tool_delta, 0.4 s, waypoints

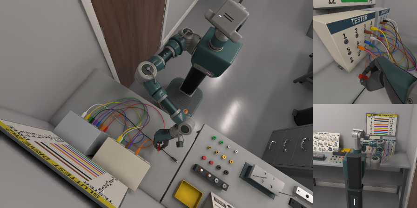R 73 917 30, -9 82 -57, -97 7 25, 0, tips 15 36 124, 16 57 125, 6 45 62, -10 43 56, -22 42 51. Base. Camera 1003, 6 95 29, 100 -6 0

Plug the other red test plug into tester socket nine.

R521543525480501531499t502511496i502490496m500500501r500500500l501500500 B500500500
